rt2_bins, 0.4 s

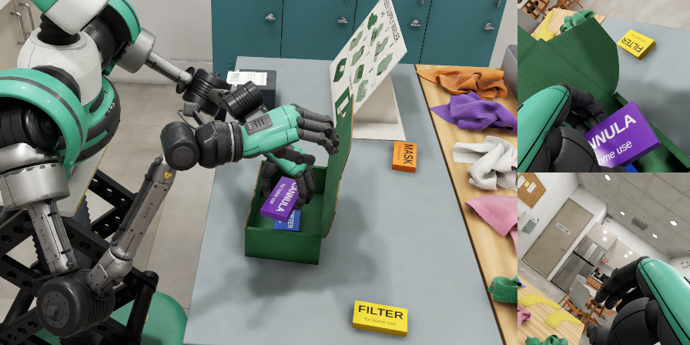R 539 -246 1175, 73 23 -65, 61 20 76, 26, tips 15 27 124, 21 67 125, 5 68 125, -12 68 122, -27 70 109. L 492 -71 929, -1 0 -100, -94 34 1, 52, tips 15 -10 124, 21 -78 125, 4 -78 125, -12 -77 121, -27 -75 109. Base. Camera 498 -1047 1719, -5 80 -60, 100 8 2

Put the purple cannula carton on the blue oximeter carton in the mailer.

0 128 128 128 128 128 128 188 128 128 128 128 128 128 128 128 128 128 128 128 128 128 128 128 128 128 128 128 128 155 128 128 128 128 128 128 128 128 128 128 128 128 128 128 128 128 113 142
